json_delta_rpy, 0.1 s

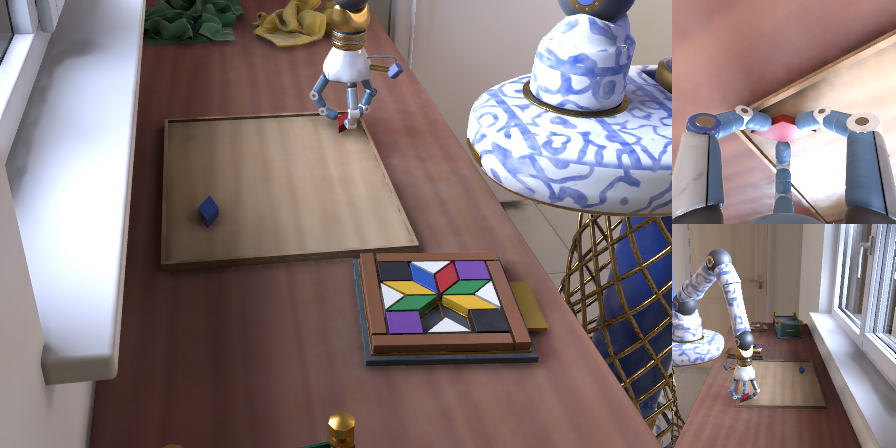R 359 -286 18, 0 0 -100, 86 51 0, 31, tips 0 -24 132, 20 11 132, -21 11 132. Base. Camera 640 1050 667, -17 -82 -54, -98 18 3

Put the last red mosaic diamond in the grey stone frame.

{"arm": {"position": {"x": 0.4, "y": 2.6, "z": 6.0}, "grip": 0.11}}
